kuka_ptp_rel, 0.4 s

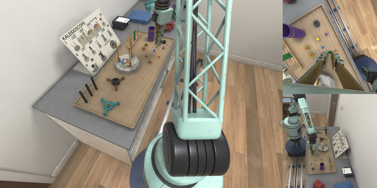R joints 36 40 100 0 39 60, 669 -471 122, 1 -1 -100, -99 11 -1, 14. Torso joints 79. Base. Camera 37 165 718, 46 -35 -82, -61 -79 0

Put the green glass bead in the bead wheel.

PTP_REL {A1 -5.69, A2 -6.28, A3 3.82, A4 0.63, A5 2.62, A6 -4.46}
GRIP(10.1)
